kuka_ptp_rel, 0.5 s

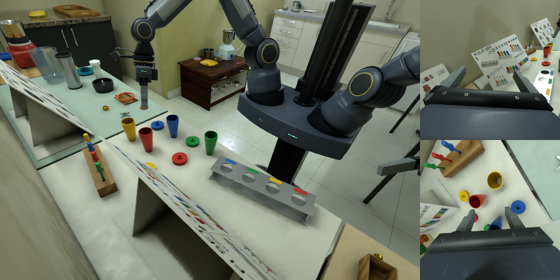R joints 27 27 4 92 -4 45 9, 510 -372 960, 26 20 -94, -49 -81 -31, 68. L joints 50 16 -2 119 83 76 8, 436 340 1078, 82 -57 -7, -56 -75 -35, 110. Torso joints 533. Base. Camera 830 218 1329, -58 -50 -64, -68 73 5

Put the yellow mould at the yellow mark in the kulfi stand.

R: PTP_REL {A1 -6.33, A2 5.27, A3 -4.82, A4 -2.58, A5 -14.06, A6 -8.78, A7 -2.11}
